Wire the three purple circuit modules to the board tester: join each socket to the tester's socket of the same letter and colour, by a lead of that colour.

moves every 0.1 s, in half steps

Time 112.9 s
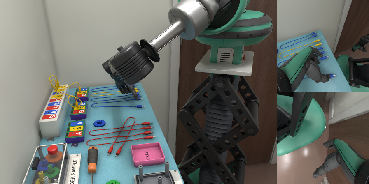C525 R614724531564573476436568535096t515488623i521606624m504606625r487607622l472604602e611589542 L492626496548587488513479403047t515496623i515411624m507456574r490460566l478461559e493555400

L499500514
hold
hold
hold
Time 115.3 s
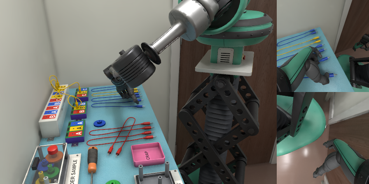C525 R614724531564573476436568535096t515488623i521606624m504606625r487607622l472604602e611589542 L493632495547587488513479403040t515492617i515417616m507456574r490460566l478461559e494558401

L503512508506498500500t500494491i500504492
L501512508510498501500t501494492i501504494
L499510508512500503500t501495495i501505497
L501508508512500503500t501495498i501505500
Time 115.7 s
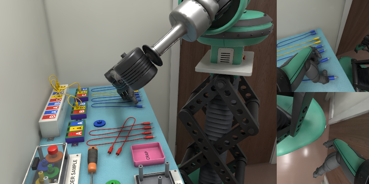C525 R614724530564573476436568535096t515488623i521606624m504606625r487607622l472604602e611589542 L493635497546588494514486402029t516483607i516424607m507456574r490460566l478461559e495560401

L501506508512500501500t501495499i501505500
L500506506512500501500t501495500i501505500
L500506506512500503500i500505500
L500504506510500503500t500498500i500505500
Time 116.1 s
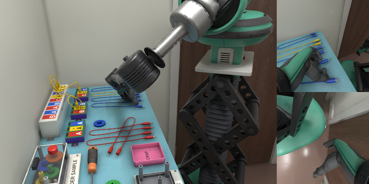C525 R614724531564573476436568535096t515488623i521606624m504606625r487607622l472604602e611589542 L493636499545589501514494401020t517478607i517430608m507456574r490460566l478461559e497561400

L501506508510500501500t500498500i501505500
L501506508510500501500t500498500i501505500
L500504504508500501500t500497500i500505500
Lt500496500i500505500
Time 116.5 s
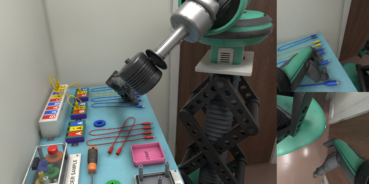C525 R614724531564573476436568535096t515488623i521606624m504606625r487607622l472604602e611589542 L493637500545589506514500401014t518475607i518437608m507456574r490460566l478461559e498563400

Lt500496500i500505500
L500500500t500496500i501505500
Lt500496500i501505500
Lt500496500i501505500
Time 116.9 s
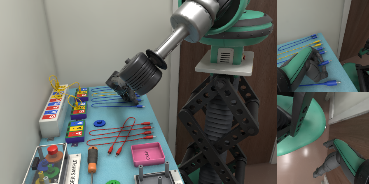C525 R614724531564573476436568535096t515488623i521606624m504606625r487607622l472604602e611589542 L493637500545589506514500401006t518470607i519443608m507456574r490460566l478461559e498563400

Lt500496500i500505500
Lt500496500i500505500
Lt500499499i500501499
Lt500497498i501504497m500500498r500500498l501499499
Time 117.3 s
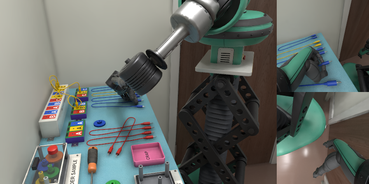C525 R614724531564573476436568535096t515488623i521606624m504606625r487607622l472604602e611589542 L493637500545589506514500401002t518468607i519445608m507456574r490460566l478461559e498563400

Lt500494496i501506495m500500497r500500497l501499497
Lt500497498i501504497m500500497r500500497
Lt500499499i501503498m500500497r500500497l500500498
Li501504498m500500497r500500497l500500498
